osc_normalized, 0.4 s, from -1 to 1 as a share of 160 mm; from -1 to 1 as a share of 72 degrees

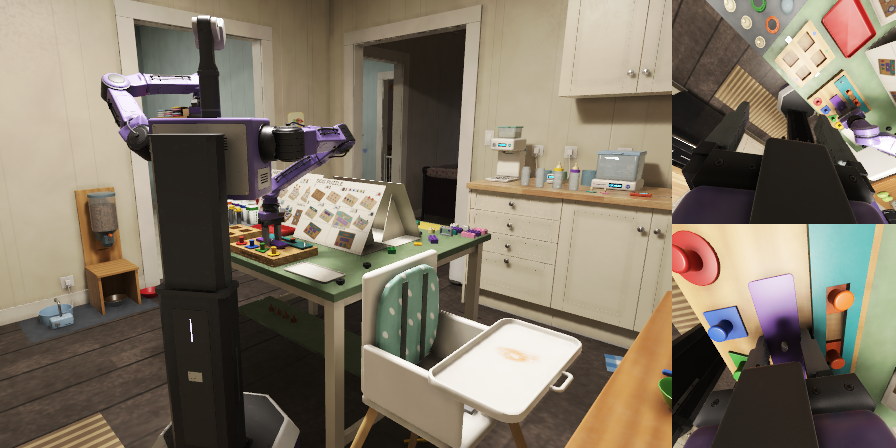R 336 -83 55, 0 0 -100, 83 -56 0, 45. L 475 252 461, 0 0 -100, 0 -100 0, 94. Base. Camera -1243 -643 504, 96 18 -22, 19 -98 0

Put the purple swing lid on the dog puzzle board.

[0.000, 0.000, -0.037, 0.000, 0.000, 0.000, 0.26, 0.000, 0.000, 0.000, 0.000, 0.000, 0.000, -1.00, 0.000, 0.000, 0.000]
